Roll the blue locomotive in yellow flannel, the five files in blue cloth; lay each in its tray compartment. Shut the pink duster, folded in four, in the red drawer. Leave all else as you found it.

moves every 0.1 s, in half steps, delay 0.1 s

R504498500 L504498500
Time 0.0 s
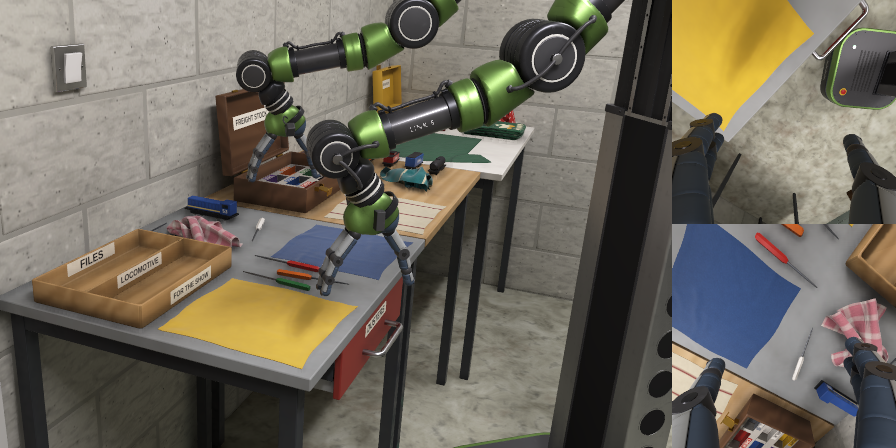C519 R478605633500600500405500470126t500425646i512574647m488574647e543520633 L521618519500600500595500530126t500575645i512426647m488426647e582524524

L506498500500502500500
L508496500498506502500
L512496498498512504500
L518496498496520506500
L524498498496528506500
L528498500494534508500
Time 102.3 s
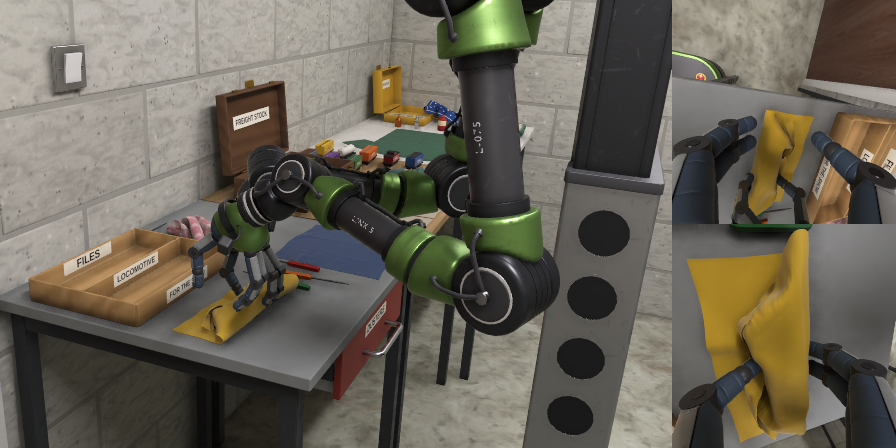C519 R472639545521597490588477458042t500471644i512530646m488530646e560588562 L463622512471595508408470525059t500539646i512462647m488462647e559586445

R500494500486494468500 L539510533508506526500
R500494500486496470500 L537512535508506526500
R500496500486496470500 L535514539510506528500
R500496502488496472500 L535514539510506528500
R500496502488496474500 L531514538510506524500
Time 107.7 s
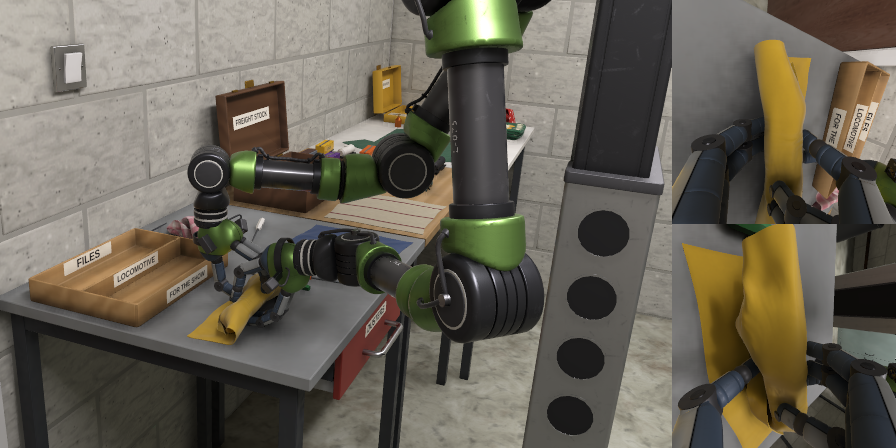C519 R472637544561576476570435472042t500470644i512529646m488529646e537579562 L470638531440577523428436527030t500523646i512476648m488477648e550585437

Lt500485496i500510497m500510497
Lt500480493i500514495m500515495
Lt500480492i500515495
Lt500481493
hold
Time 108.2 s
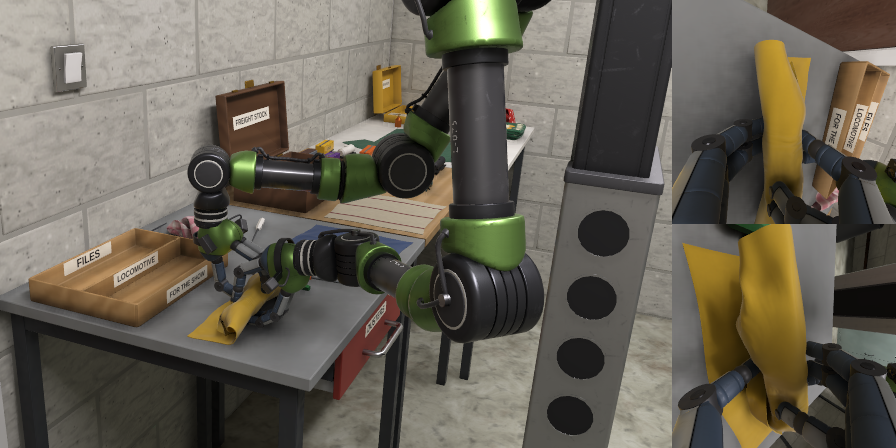C519 R472637544561576476570434472042t500470644i512529646m488529646e537579562 L470638531440576523429435527026t500521645i512477647m488478647e550585437

hold
Rt500513497i500490498m500491498
Rt500505500i500497500m500498500
Rt500495501i500505501m500506501
Rt500492501i500508501m500508501
Rt500492500i500508500m500509500
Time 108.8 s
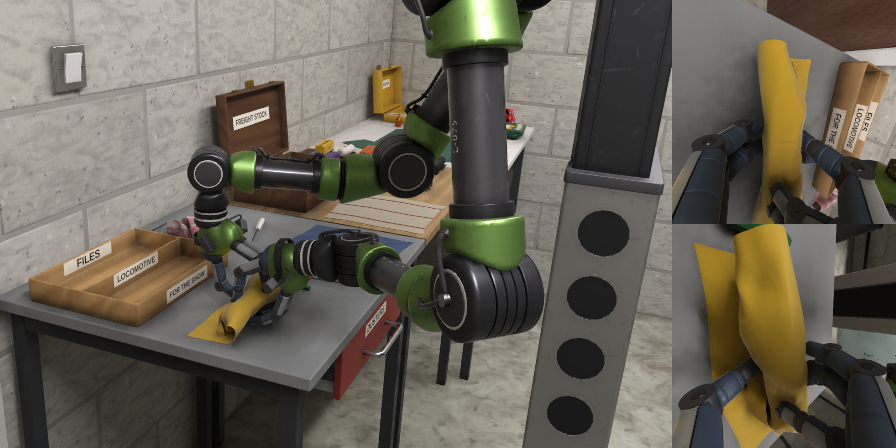C519 R472637544561575476570434472044t500469645i512530647m488530646e536579562 L470638531440576523429435527024t500519645i512477647m488478647e550585437

Ri500505500m500505500
Rt500498500m500502500
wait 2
R500498502
R496492504
R490484506t500499500
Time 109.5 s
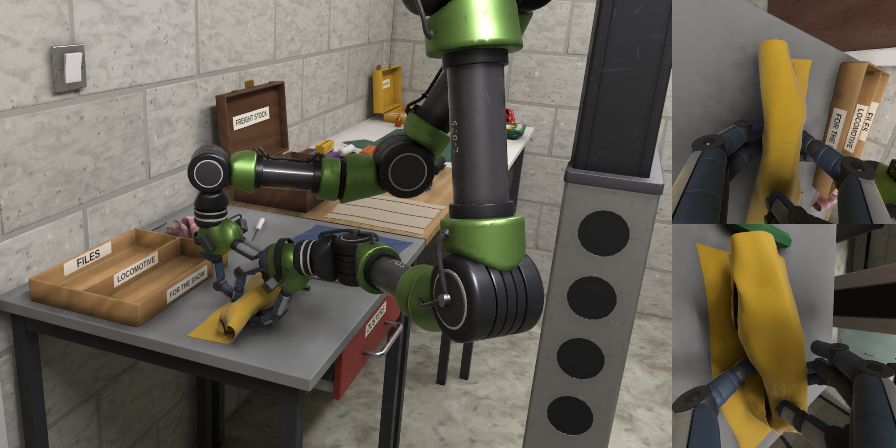C519 R472637544561576476570435472058t500462645i512537647m488537647e537579562 L470638531440577522428436527024t500519645i512477647m488478647e550585437

R484474512
R476464520
R478458530500500504500t500499500i500501500m500501500 L502496500
R489456542504498510500
R501462548506498518500 L502494500500500496500
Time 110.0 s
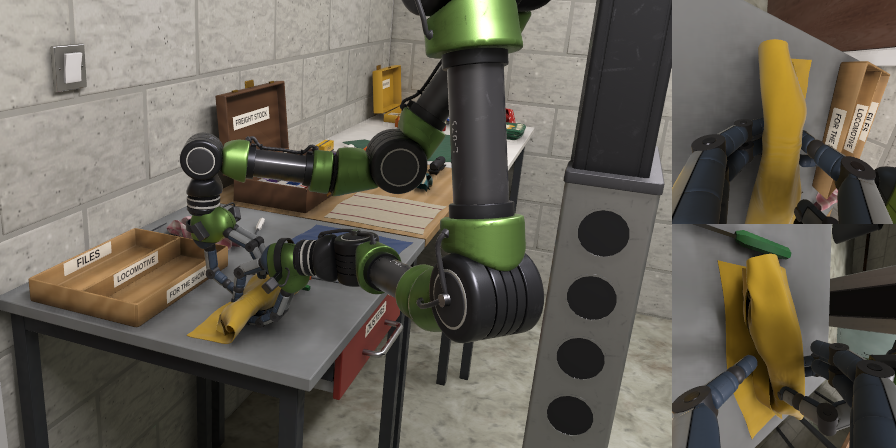C519 R468631548560576476571435472059t500461646i512537647m488537647e533578563 L470638531440577522428436527024t500519645i512477647m488479647e550585437

R509464548508498522500 L502492500496500490500
R513468544510500524500 L500490500494500482500
R515474540510500526500 L500492502492500478500
R519480536512500528500 L498494502490500474500
R522484530512500530500 L498496502490500470500
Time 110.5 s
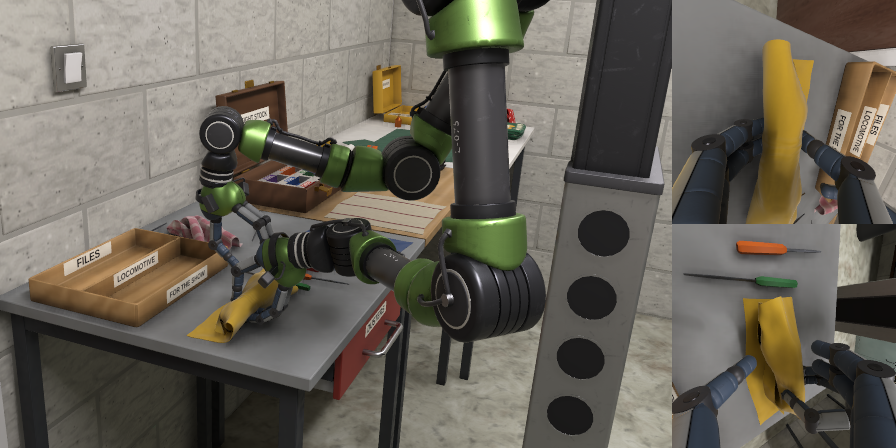C519 R468624558547586481580449469060t500461646i512538647m488538647e541582566 L470637531447582520423443529024t500519645i512477647m488478647e550585439

R528486526512500530500 L498496502487500466500
R534488521512500532500 L500494502487500464500
R540490517515500534500 L500494502485500462500
R544490511517500536500 L498496502485502462500
R544492507517500538500 L498496502483502460500
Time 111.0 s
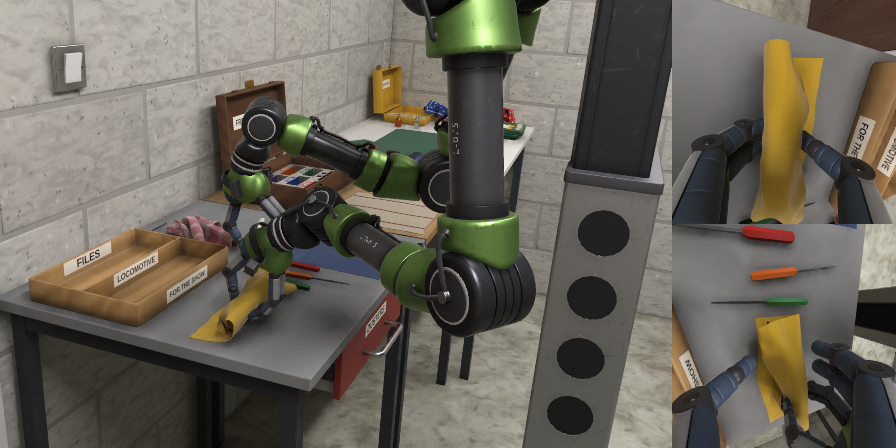C519 R474621564525596490590473465060t500461646i512538647m488538647e558587566 L469637531469594511411467533024t500519645i512477647m488478647e549587447

R540494503515500538500 L498496502483502458500
R536498495515500536500 L498496502483502456500
R532498488515500536500 L496498502483500454500
R528502480515500538500 L496498502483500454500
R526502474515500538500 L496496502483500456500
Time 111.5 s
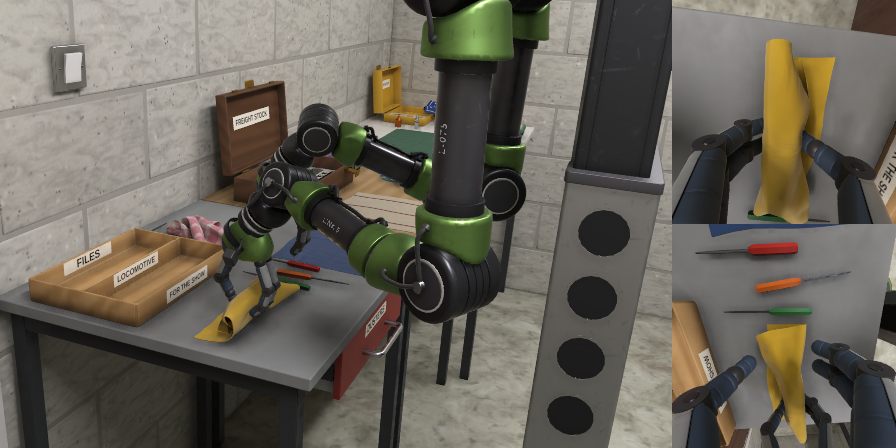C519 R481620564497600501593503463060t500461646i512538647m488538647e581590567 L469637531501600500407501536024t500519645i512477647m488479647e541590460

R524504468517500538500 L496498502483502456500
R521506464517500538500 L496498502483502458500
R517508460515500538500 L496498502483500458500
R513508460515500536500 L498498502483500460500
R511508460513498534500 L498498500483500462500
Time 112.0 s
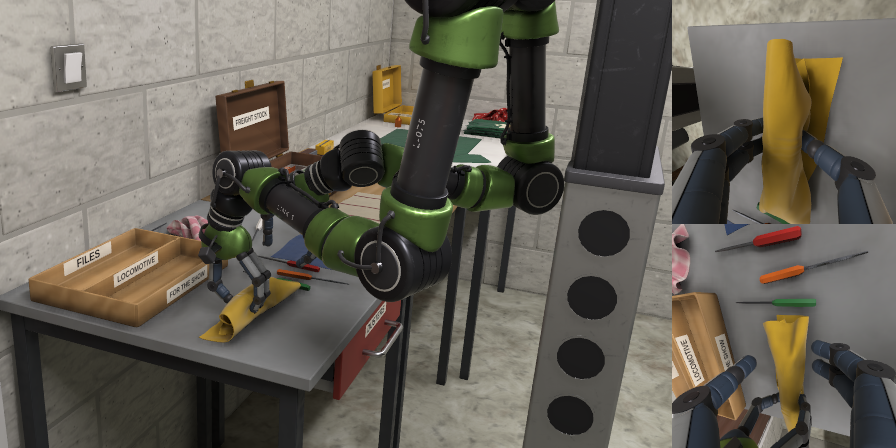C519 R485621558469594513587534465060t500461646i512538647m488538647e598587574 L469637532534593487413536534024t500519645i512477647m488479647e528589474

R507508462512498532500 L498498500485500466500
R505508464510500528500 L496496500488500468500
R501508466508500524500 L498496500488502470500
R500508468508500522500 L498498500490502474500
R498508468508500520500 L498498500490500476500
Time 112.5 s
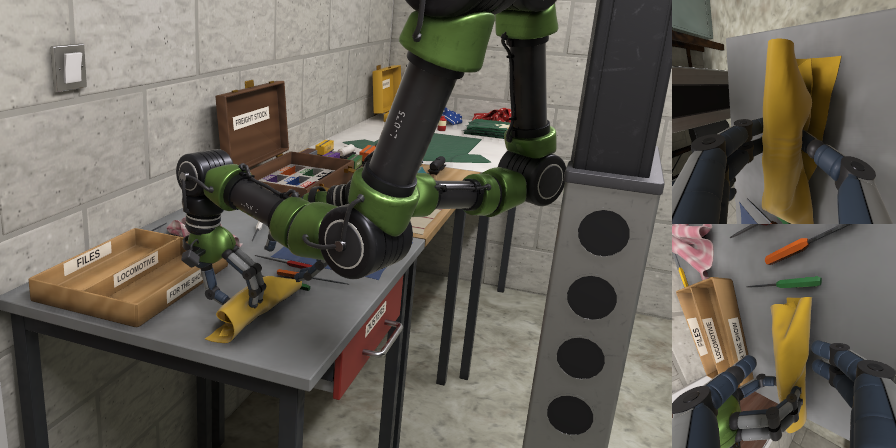C519 R486623550448583520577556470060t500461646i512538647m488538647e601586581 L469637532557579478426561529024t500519645i512477647m488479647e516585483

R495508466506500518500 L500498500494500482500
R495508466506500516500
R493510466506500514500
R494510468504500512500
R494508474504500510500
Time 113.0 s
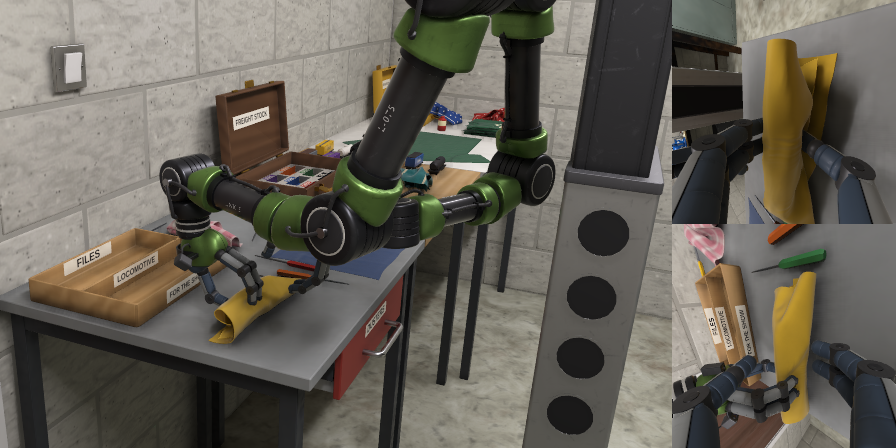C519 R485625543437574524569567473060t500461646i512538647m488538647e596587582 L469636532566571474434571526024t500519645i512477647m488479647e511583487

R496504484
hold
R502500498
hold
hold
R500502498t500501500i500499500m500499500
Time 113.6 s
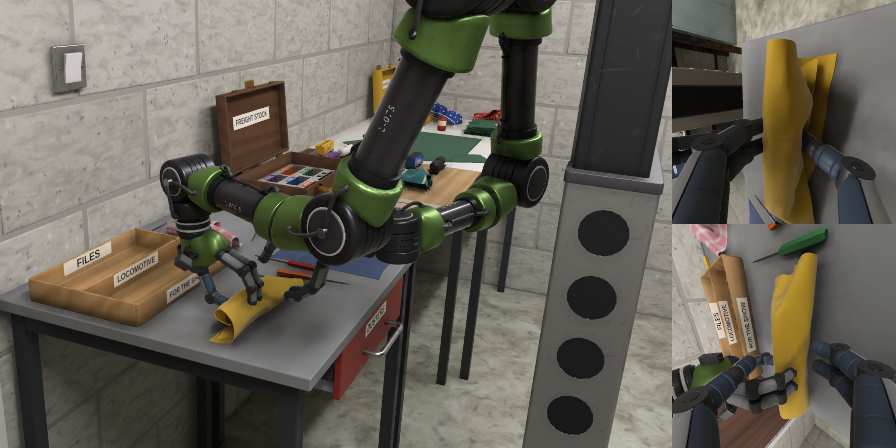C519 R484626540434571526566571474060t500461646i512538647m488538647e593588581 L469636532566571474434571526024t500519645i512477647m488479647e511583487

R498506498
R496508498
R496510498
R496512498
R496512498
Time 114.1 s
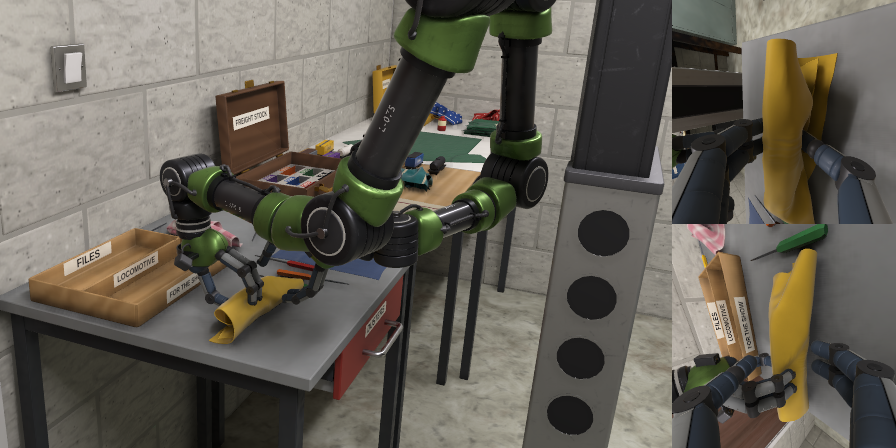C519 R483628540434571526566571474059t500462646i512537647m488537647e593588580 L469636532566571474434571526024t500519645i512477647m488479647e511583487

R494510498
R494510498
R492510500
R492510500
R492510500
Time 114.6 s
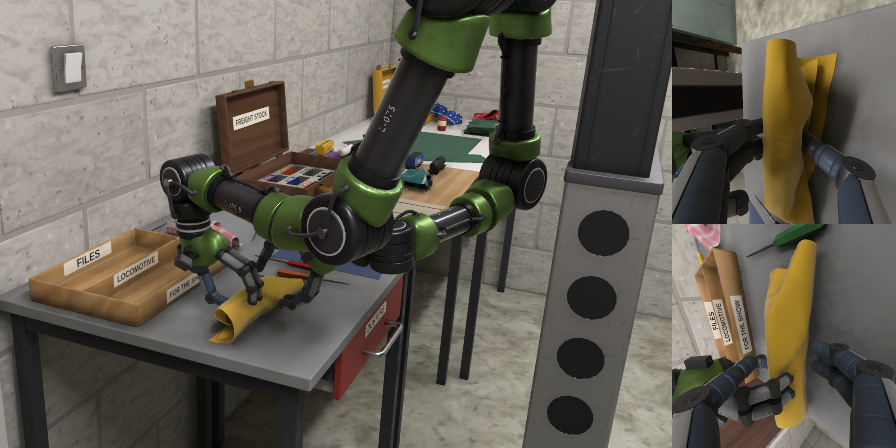C519 R481630540434571526566571474059t500462646i512537647m488537647e592588579 L469636532566571474434571526024t500519645i512477647m488479647e511583487

R494510498
R494510500
R492508500
R492508502
R492508502
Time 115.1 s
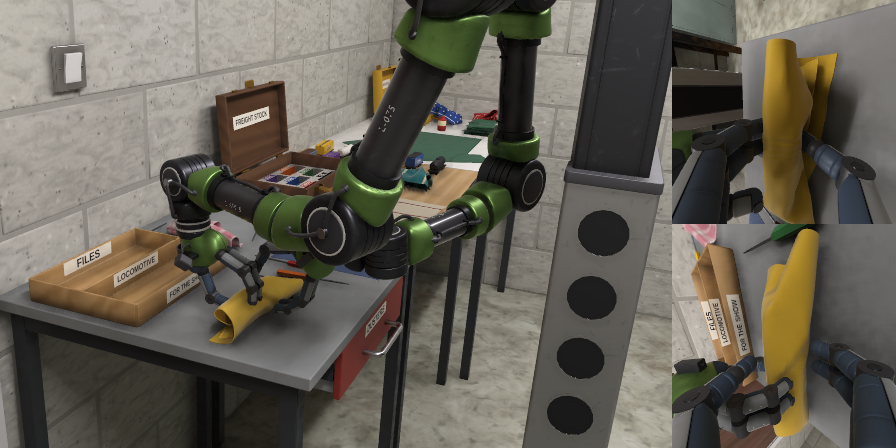C519 R479633540434571526566571474059t500462646i512537647m488537647e591588577 L469636532566571474434571526024t500519645i512477647m488479647e511583487

R492510504
R492510504
R494510502
R494508502
R496506502
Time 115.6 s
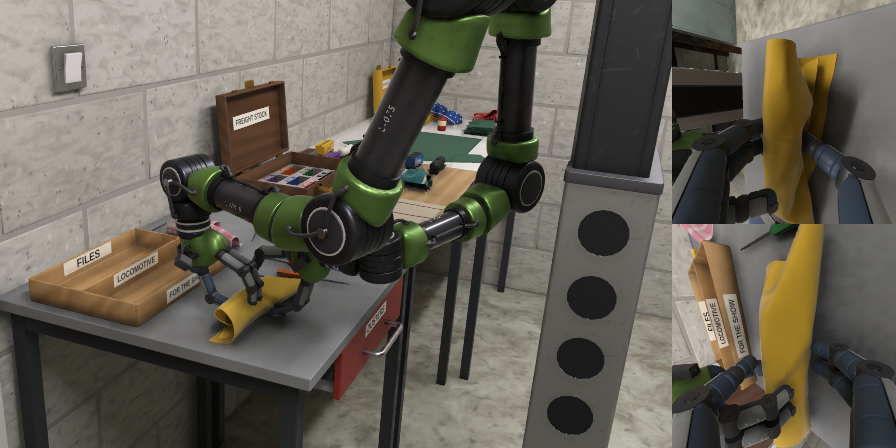C519 R477635541434571526566571474059t500462646i512537647m488537647e590589576 L469636532566571474434571526024t500519645i512477647m488479647e511583487

hold
R500500500
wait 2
R500500500t500505500i500495500m500495500
R498500500500502498500
R498500500t500505500i500495500m500495500
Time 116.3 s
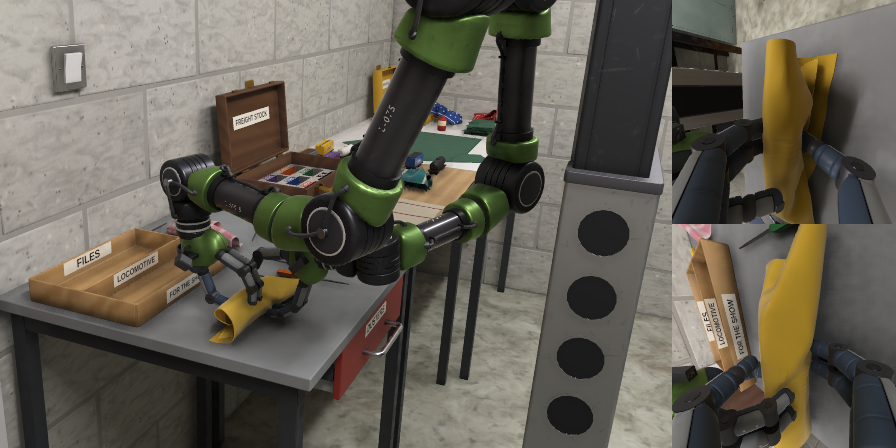C519 R476636541434571526566571474055t500464646i512535647m488535647e589589575 L469636532566571474434571526024t500519645i512477647m488479647e511583487

R498500500t500505500i500495500m500495500
Rt500505500i500494500m500495500
Rt500505500i500494500m500495500
Rt500505500i500494500m500495500
Rt500506500m500494500
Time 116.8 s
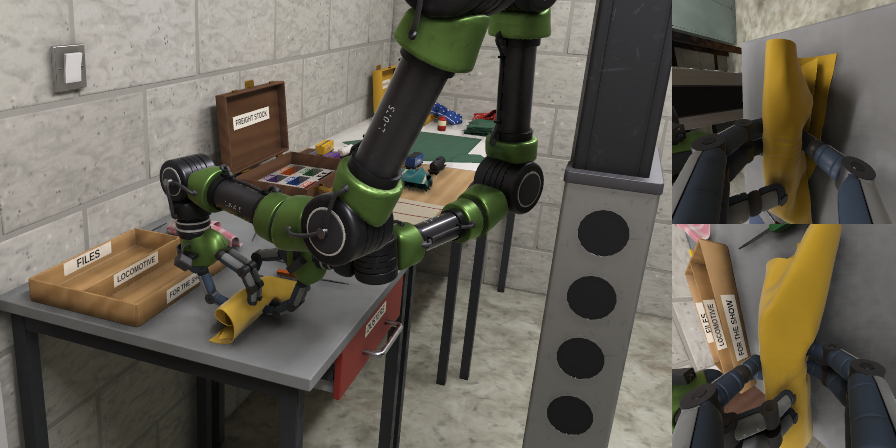C519 R476636541435571526566570473044t500469646i512530647m488529647e589589575 L469636532566571474434570526024t500520645i512477647m488479646e511583487

Rt500501499i500493499
Rm500494499
Rt500501499i500493499m500493499
Rt500501500i500493499m500493499
Rt500501500i500493499
Rt500501500i500493499m500493499
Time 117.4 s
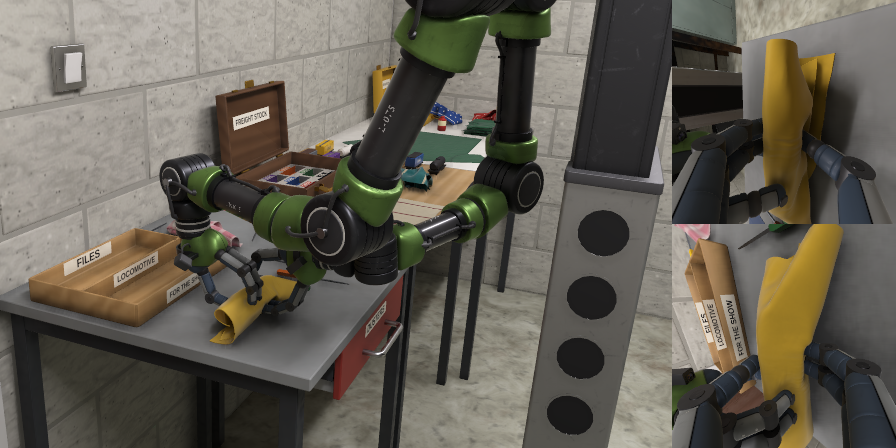C519 R476636541435571526566570474043t500467646i512527647m488526647e589589575 L469636532566571474434570526024t500520645i512477647m488479646e511583487

Ri500493499
Rt500501499i500493499m500498499
Ri500497499m500498499
Rt500508498i500493498m500493498
Rt500515497i500488496m500488497
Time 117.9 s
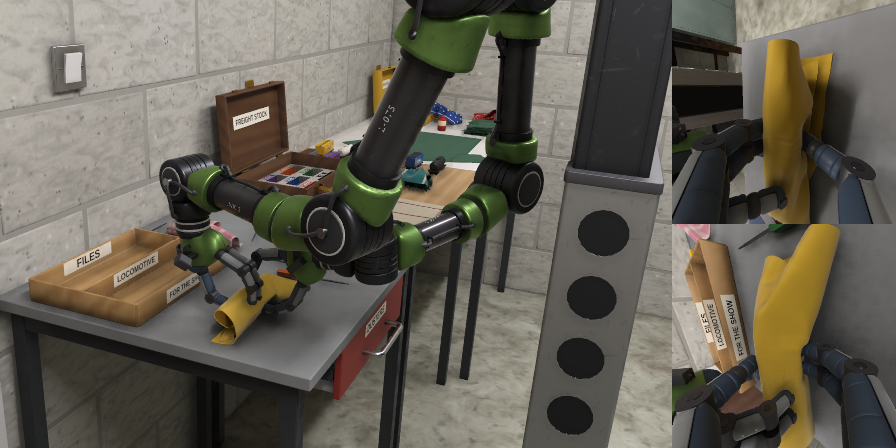C519 R476636541435571526566570474043t500465645i512525647m488525647e589589575 L469636532566571474434571526024t500520645i512477647m488479646e511583487

Rt500519495i500485495m500485495
Rt500518496
Rm500485496
Lt500484494
Lt500490496i500509497m500508498
L504496498t500501499i500501499m500499499
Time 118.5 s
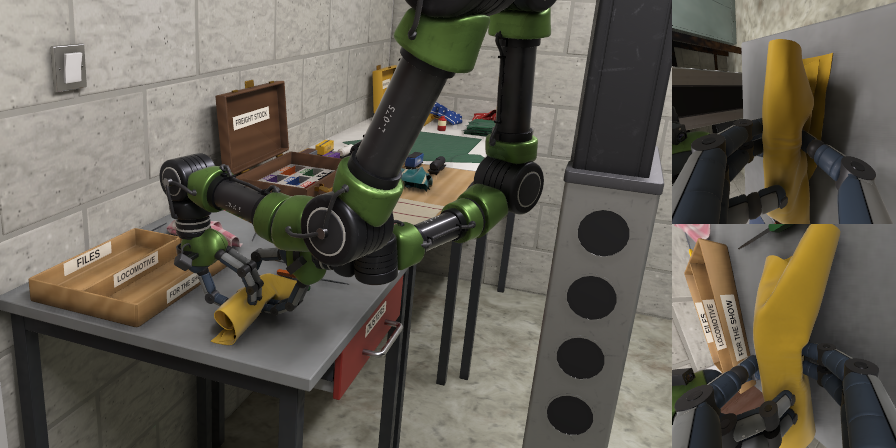C519 R476636541435571526566570474042t500466645i512525647m488524647e589589575 L469636532566571474434570526024t500520645i512477647m488479646e511583487

L502494500t500509500i500495500m500493500
L498492500t500511500i500493500m500491500
L490486504t500510501
L482478506t500504500i500497500
L472470504m500499500
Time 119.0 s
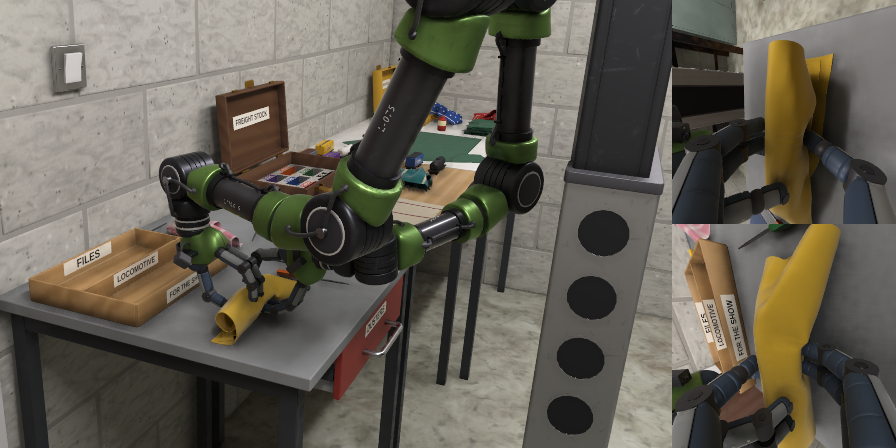C519 R476636541435571526566570474042t500466645i512525647m488525647e589589575 L468635532566571474434571526041t500530645i512472647m488472646e510583487

L464464501t500499500
R502494500498498498500 L460464489
R502492500496498496500 L460468477
R500486500496500490500 L461474463
R500480500494500484500 L465482453
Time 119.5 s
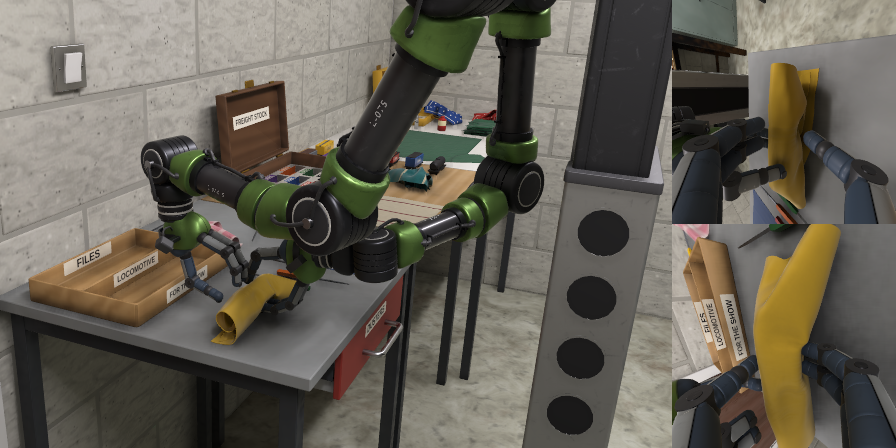C519 R476636541436572525567569473042t500466645i512525647m488525647e589589575 L460628531566571474434570526042t500530645i512471647m488471646e505580489

R500476500492500480500 L471488450
R500474498492500480500 L477492456
R502476498492500484500 L486494468
R502480498494500488500 L492496478
R502488500 L496498486
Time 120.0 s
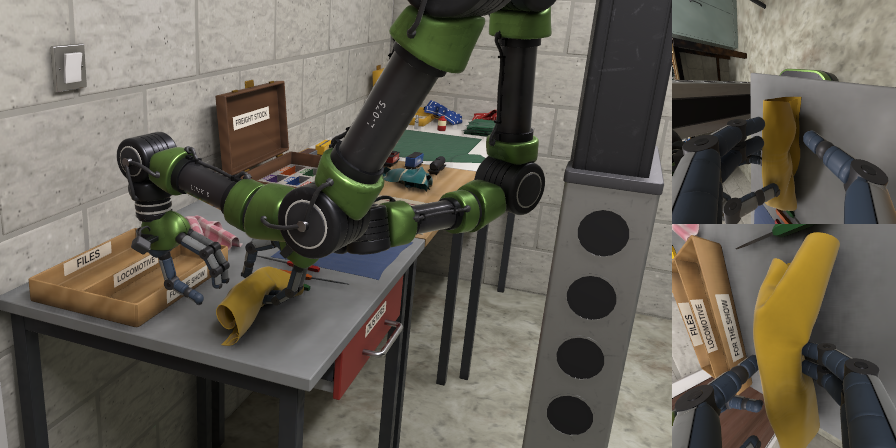C519 R475632541446582521576558470042t500466645i512525647m488525647e589589574 L454626522566571475434570526042t500530645i512471647m488471646e503580486

hold
hold
hold
R502496500500498498500 L498498486504494512500
L492496472508488526500
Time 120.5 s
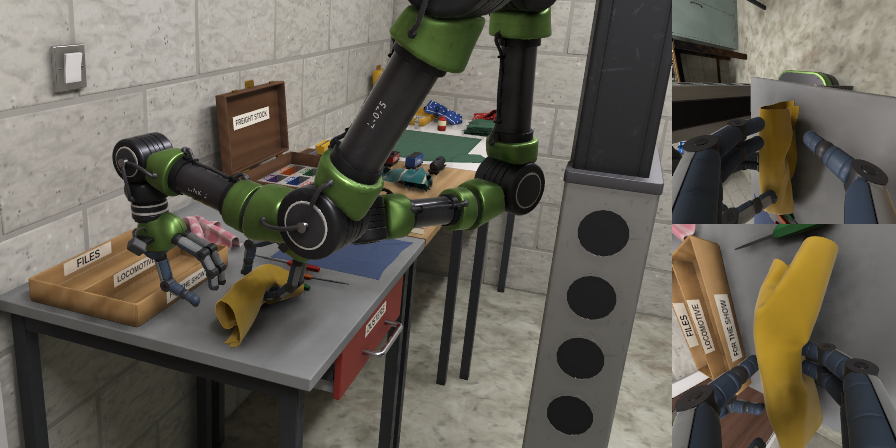C519 R476630541449583520577555469042t500466645i512525647m488525647e589589574 L453626520566571474434571526042t500530645i512471647m488471646e502580486

R502496500500500498500 L485492454511482534500
L479488444511480538500
R500486500 L477486436511478538500
R498476502 L479484436509478538500
R492460506 L483482436509476538500
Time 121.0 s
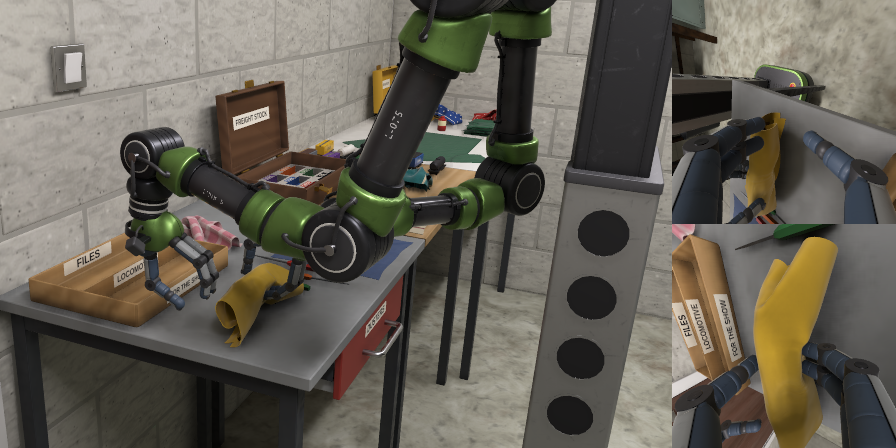C519 R476630541450584520578554469042t500466645i512525647m488525647e589589573 L449624511550586487417551521042t500530645i512471647m488471646e512585477

R484448510 L487480440507476536500
R474440514 L493480450505476536500
R466440519 L497482462503476534500t500497500i500503500m500503500
R454448525 L504484476500474532500t500496499i500503499
R442456531 L510486488500474530500t500498500i500503500
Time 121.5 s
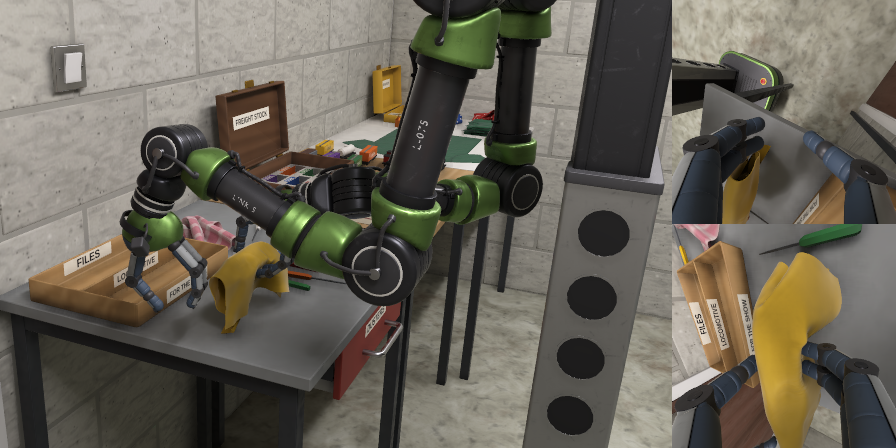C519 R471620544450584519578554469042t500466645i512525647m488524647e587589571 L446621499525597498403525506041t500529645i512471647m488471646e525589469

R431466539 L514486494498474530500t500495499i500504499m500503499
R423472543 L518488496496474530500t500501500i500499500m500499500
R419480545 L520488494496472528500t500501500i500499500m500500501
R421484545 L520490494496472526500t500502501i500499501
R425490543 L520490494496474522500
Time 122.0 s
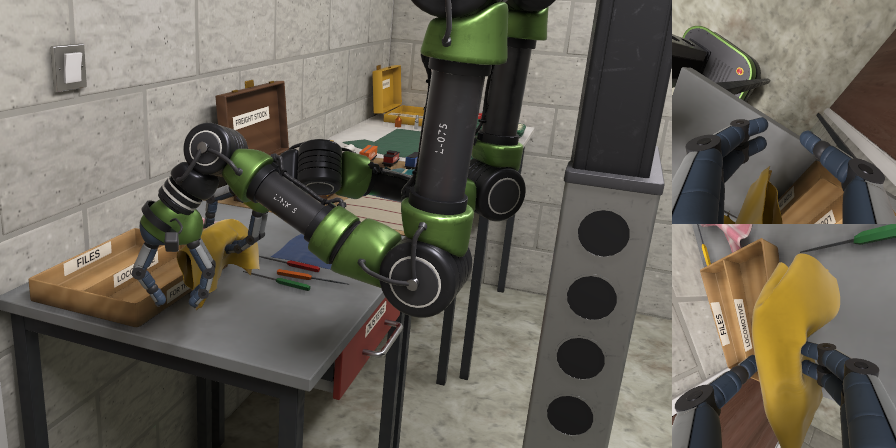C519 R455613552450584519579554469042t500466645i512525647m488524647e577590566 L448618497503600500401503486036t500527645i512474646m488474646e538590465

R429496543 L518492496496474520500
R431500541 L518494498496474516500
R431500541 L518496500494476514500
R435502537 L518496504494476512500
R441504535 L518494506494476510500
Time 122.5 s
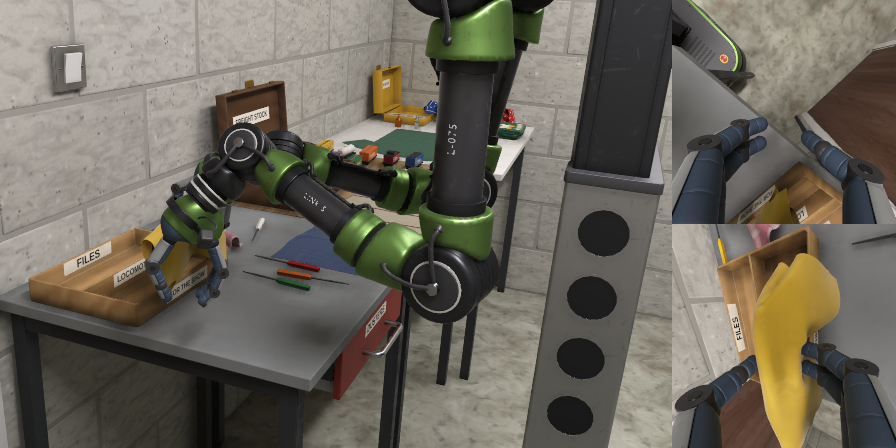C519 R439612561450584520578554469042t500466645i512525647m488524647e564588563 L451617496488599496407487466037t500527646i512474647m488474647e544589461

R450504529 L520496508496476508500
R460504525 L520496510496478508500
R472508516 L522496514498478506500
R482512512 L522496514498480504500
R488514506 L516498510498486502500
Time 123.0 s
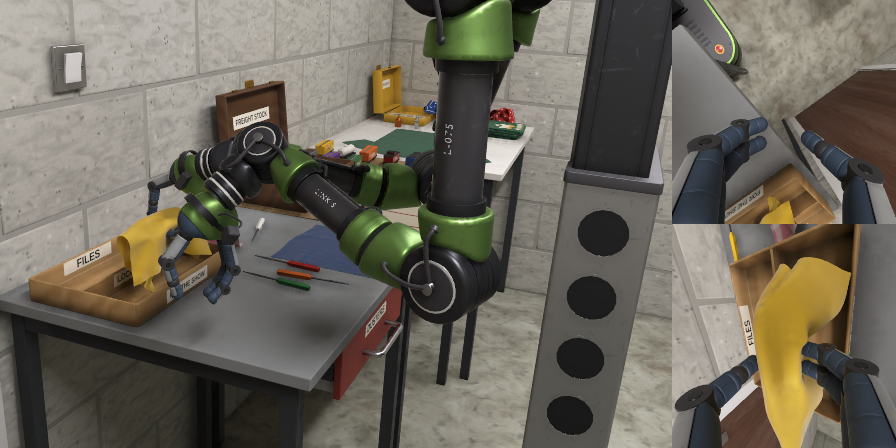C519 R427614567450584520578554469042t500466645i512525647m488524647e554586563 L455616498483598490415480451037t500527646i512474647m488474647e544589460

R492516504
R496512502 L502498502500498500500
L502498500
hold
hold
